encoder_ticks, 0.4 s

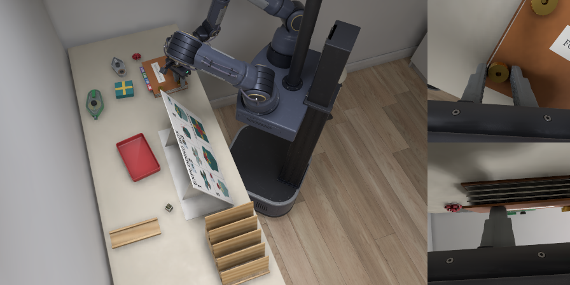R joints -32 67 -30 108 137 54 -162, 533 44 44, 54 68 -49, -78 63 0, 0. L joints 15 44 27 109 -57 48 -57, 437 163 47, 0 0 -100, 95 -31 0, 30. Torso joints 580. Base. Camera -200 1134 1394, 23 -47 -85, -90 -44 0
1681,2806,1711,3282,3611,2660,206,0,2223,2550,2357,3292,1405,2597,1398,30,580,0,0,2048

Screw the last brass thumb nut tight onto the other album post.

1681,2807,1712,3281,3607,2652,210,0,2140,2524,2247,3291,1489,2546,1934,30,579,0,0,2048
